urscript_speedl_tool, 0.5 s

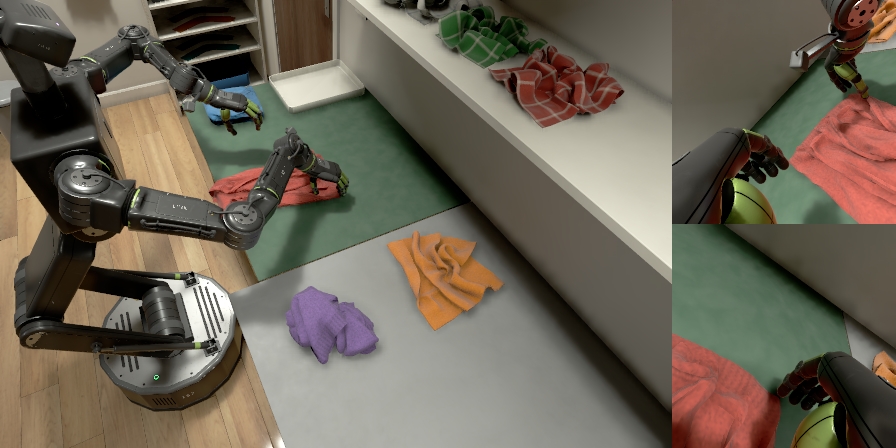R -22 965 969, 1 100 0, 98 -1 22, 53, tips 15 13 124, 21 81 126, 4 81 125, -12 82 122, -27 84 109. L -277 855 1122, 25 97 1, -97 25 -6, 62, tips 15 -8 125, 21 -85 125, 4 -86 125, -12 -85 122, -28 -88 109. Base. Camera 1803, 0 76 65, 100 0 0

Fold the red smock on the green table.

speedl(in_tool([-0.003, -0.009, 0.033, 0.00, 0.00, -0.18]), a=5) # right
rq_move(112) # right
set_thumb([0.000, 0.000, 0.000]) # right
set_index([0.000, 0.000, 0.000]) # right
set_middle([0.000, 0.000, 0.000]) # right
set_ring([0.000, 0.000, 0.000]) # right
set_little([0.000, 0.000, 0.000]) # right
speedl(in_tool([0.000, 0.000, 0.000, 0.00, 0.00, 0.00]), a=5) # left
rq_move(91) # left
set_thumb([0.000, 0.000, 0.000]) # left
set_index([0.000, 0.000, 0.000]) # left
set_middle([0.000, 0.000, 0.000]) # left
set_ring([0.000, 0.000, 0.000]) # left
set_little([0.000, 0.000, 0.000]) # left
set_base([0.000, 0.000, 0.000])
